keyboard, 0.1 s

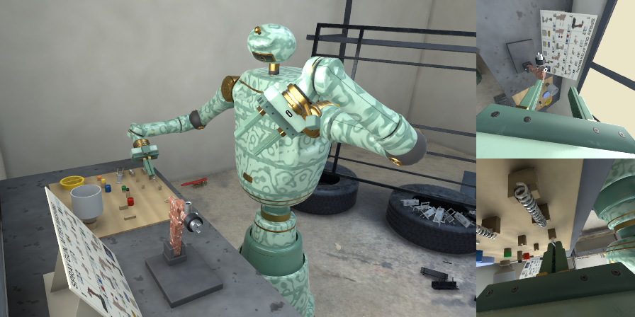R -341 664 1439, 40 64 -65, 85 0 53, 3. L 35 273 778, -71 71 -4, -68 -70 -22, 52. Base. Camera 708, 2 37 93, 100 -4 0

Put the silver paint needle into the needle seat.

R> r11 s3 x2
